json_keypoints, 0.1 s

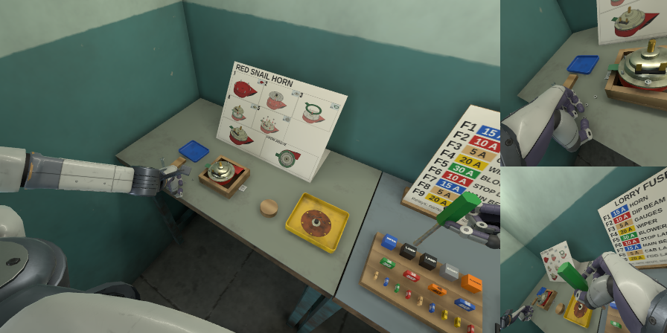R 475 -221 261, 8 95 -31, 100 -8 0, 11, tips 16 29 124, 15 65 125, 7 45 63, -10 43 56, -22 42 51. L 465 442 -3, 12 -16 -98, -81 -59 0, 5, tips 17 -32 106, 18 -62 108, 6 -43 74, -10 -40 66, -21 -39 59. Base. Head 24 48. Camera 122 32 645, 61 27 -74, 41 -91 0
{"right": {"points": [465.3, -334.3, 298.4, 459.0, -219.3, 261.3, 490.0, -221.8, 261.2], "thumb": [15.7, 28.7, 124.1], "index": [15.0, 64.5, 125.2], "middle": [6.9, 45.0, 63.1], "ring": [-10.0, 43.1, 55.9], "little": [-22.0, 42.0, 50.5]}, "left": {"points": [450.1, 462.0, 114.7, 454.6, 434.8, -2.8, 475.0, 449.7, -2.7], "thumb": [17.1, -32.3, 106.3], "index": [18.3, -61.9, 108.0], "middle": [6.2, -43.3, 74.1], "ring": [-9.9, -40.2, 65.9], "little": [-21.4, -39.4, 59.1]}, "base": [0.0, 0.0, 0.000], "head": [0.420, 0.838]}

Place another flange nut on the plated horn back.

{"right": {"points": [465.2, -334.2, 298.6, 464.5, -219.6, 261.5, 484.4, -221.2, 261.4], "thumb": [17.3, 41.2, 121.0], "index": [16.9, 52.2, 121.8], "middle": [6.9, 45.1, 63.2], "ring": [-10.1, 43.3, 55.8], "little": [-21.6, 42.1, 50.4]}, "left": {"points": [449.9, 462.0, 114.7, 456.2, 436.2, -2.7, 472.8, 448.3, -2.7], "thumb": [17.0, -37.3, 106.3], "index": [18.3, -56.9, 108.0], "middle": [6.2, -43.4, 74.3], "ring": [-10.0, -40.4, 65.5], "little": [-21.6, -39.9, 58.7]}, "head": [0.418, 0.837]}
